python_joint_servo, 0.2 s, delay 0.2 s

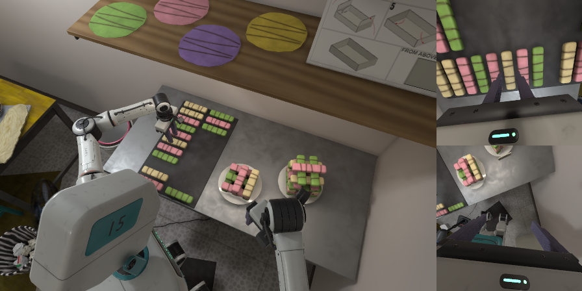R joints 140 36 -100 90 -49 109 -122, 383 -179 412, 0 0 -100, 0 -100 0, 128. L joints 66 77 -68 92 85 -89 -46, 427 486 71, 0 0 -100, -87 -49 0, 36. Torso joints 338. Base. Camera 212 -228 1175, 28 42 -86, 80 -60 -3
right.servo_j([2.444, 0.630, -1.753, 1.575, -0.850, 1.900, -2.138])
right.gripper.move(0.128)
left.servo_j([1.157, 1.352, -1.181, 1.613, 1.485, -1.560, -0.808])
left.gripper.move(0.036)
torso.move(0.338)
base.move(0.000, 0.000, 0.000)

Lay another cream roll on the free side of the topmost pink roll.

left.servo_j([1.138, 1.352, -1.190, 1.610, 1.476, -1.534, -0.818])
